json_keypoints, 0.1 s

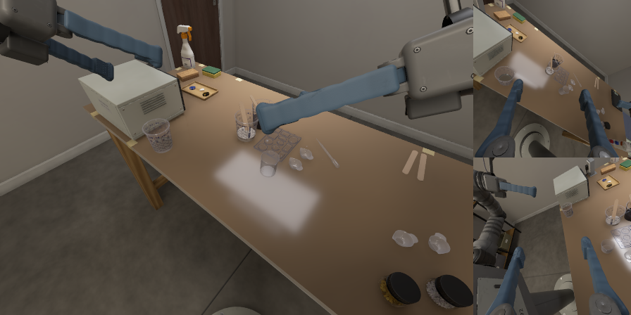R 340 -60 1274, 30 77 -56, 78 -54 -31, 124. L 460 213 1279, 63 -46 -63, -31 -89 33, 124. Camera 100 4 1427, 69 3 -73, 5 -100 0
{"right": {"points": [303.8, -152.6, 1341.2, 283.8, -21.5, 1296.5, 396.7, -98.7, 1251.5]}, "left": {"points": [384.8, 268.1, 1354.3, 437.8, 149.1, 1303.1, 483.0, 277.1, 1255.0]}}

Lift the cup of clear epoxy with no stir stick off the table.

{}
